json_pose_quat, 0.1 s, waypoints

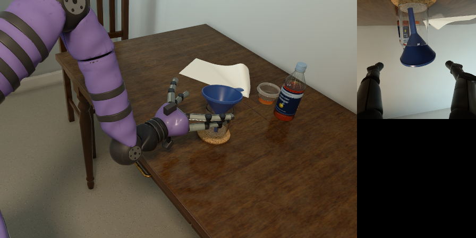R 697 82 149, 99 13 11, -13 99 0, 126, tips 19 -77 145, 18 69 147, -18 99 132, -18 -99 132. Camera 171 -441 657, 51 60 -61, 81 -58 10
{"arm": {"position": [0.697, 0.082, 0.149], "rotation": [0.742, -0.044, 0.667, 0.048], "gripper": 0.126, "thumb": [0.019, -0.077, 0.145], "index": [0.018, 0.069, 0.147], "middle": [-0.018, 0.099, 0.132], "ring": [-0.018, -0.099, 0.132]}}

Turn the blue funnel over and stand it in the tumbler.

{"arm": {"position": [0.682, 0.080, 0.170], "rotation": [0.743, -0.038, 0.666, 0.050], "thumb": [0.019, -0.076, 0.146], "index": [0.018, 0.069, 0.146], "middle": [-0.018, 0.098, 0.132]}}
